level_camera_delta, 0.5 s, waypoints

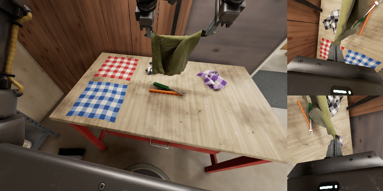R 266 175 482, 1 90 43, 18 -42 89, 2. L 27 204 531, 11 90 41, -15 43 -89, 2. Base. Camera 1338, 0 77 64, 100 0 0

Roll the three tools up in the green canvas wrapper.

R502488493503501493498 L498465492505500503498 B500500500
